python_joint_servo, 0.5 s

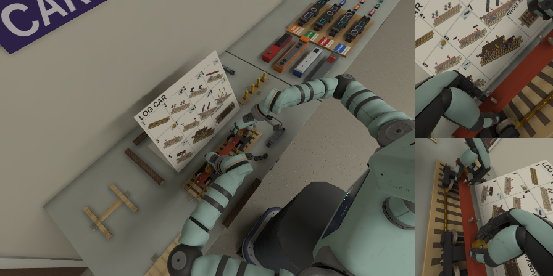R joints 58 55 -48 115 82 -71 38, 490 -98 934, 5 5 -100, 66 75 7, 15, tips 14 27 104, 20 52 105, 5 57 105. L joints 70 43 -65 117 68 -110 119, 493 71 916, 7 1 -100, -100 0 -7, 10, tips 13 -23 104, 13 -53 105, 5 -38 53. Torso joints 236. Base. Camera 269 315 1711, 35 -35 -87, -76 -65 -4
right.servo_j([1.010, 0.957, -0.832, 2.007, 1.425, -1.246, 0.669])
right.gripper.move(0.015)
right.move_thumb(0.014, 0.027, 0.104)
right.move_index(0.020, 0.052, 0.105)
right.move_middle(0.005, 0.057, 0.105)
left.servo_j([1.220, 0.755, -1.138, 2.046, 1.194, -1.913, 2.076])
left.gripper.move(0.010)
left.move_thumb(0.013, -0.023, 0.104)
left.move_index(0.013, -0.053, 0.105)
left.move_middle(0.005, -0.038, 0.053)
torso.move(0.236)
base.move(0.000, 0.000, 0.000)

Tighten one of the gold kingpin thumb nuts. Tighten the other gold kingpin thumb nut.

right.servo_j([1.014, 0.962, -0.831, 1.974, 1.506, -1.214, 0.536])
right.gripper.move(0.000)
right.move_thumb(0.015, 0.053, 0.093)
right.move_index(0.018, 0.040, 0.100)
right.move_middle(0.004, 0.044, 0.099)
left.servo_j([1.216, 0.754, -1.140, 2.043, 1.189, -1.908, 2.073])
left.gripper.move(0.000)
left.move_thumb(0.016, -0.052, 0.093)
left.move_index(0.018, -0.025, 0.092)
left.move_middle(0.005, -0.037, 0.054)
